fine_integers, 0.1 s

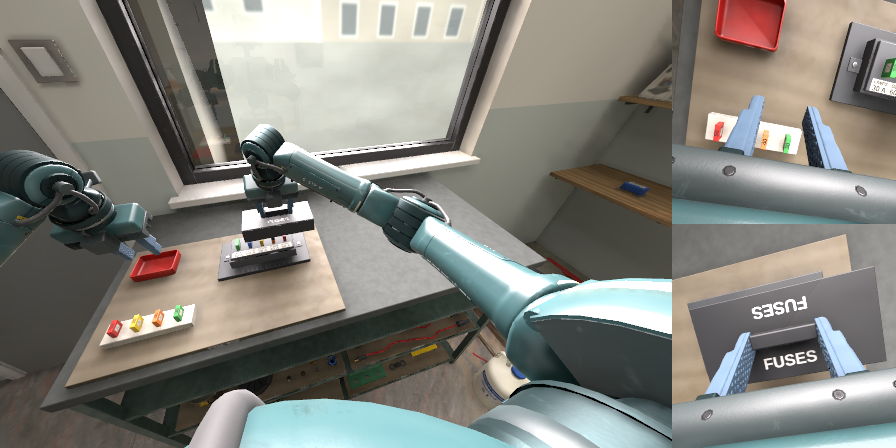R 611 -66 168, 37 -2 -93, -8 -100 -1, 59. L 562 219 174, 32 -3 -95, -9 -100 0, 39. Base. Camera 109 -32 506, 72 -29 -62, -37 -93 0
61069,-6564,16804,30769,-1337,5974,5907,56155,21915,17360,30779,-1344,5120,3892,0,0,0

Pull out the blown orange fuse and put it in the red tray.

60066,-11760,16706,30765,-1346,5888,4923,57457,17934,16156,30801,-1360,5300,2156,0,21,1
